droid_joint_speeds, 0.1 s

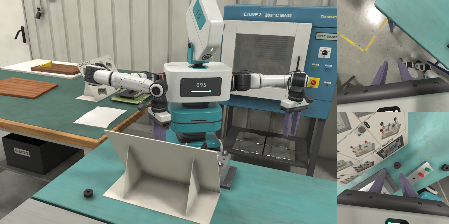R joints 122 57 -112 125 -73 84 -45, 361 -227 1021, 0 1 -100, -94 -33 -1, 49. L joints 104 92 -88 126 -81 103 -128, 309 399 1028, 0 0 -100, 28 -96 0, 36. Torso joints 387. Base. Camera 1473 -348 1622, -92 13 -37, 14 99 1

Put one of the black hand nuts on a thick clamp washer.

[-0.35, 0.25, -0.22, 0.21, -0.55, -0.26, -0.04, 0.62, 0.00, -0.01, 0.00, 0.00, 0.00, 0.00, 0.01, 0.72, 0.000, 0.000, 0.000, 0.00]
